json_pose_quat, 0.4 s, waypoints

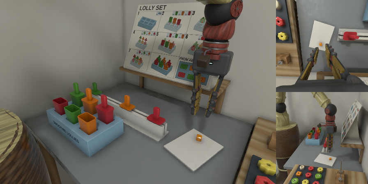R 554 -346 134, -1 1 -100, 2 100 1, 27. Camera 74 -431 394, 75 51 -42, 57 -82 1
{"arm": {"position": [0.554, -0.346, 0.134], "rotation": [0.004, -0.009, -1.000, -0.003], "gripper": 0.027}}

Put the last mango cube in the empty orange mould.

{"arm": {"position": [0.561, -0.358, 0.072], "rotation": [0.001, 0.081, -0.997, 0.004]}}
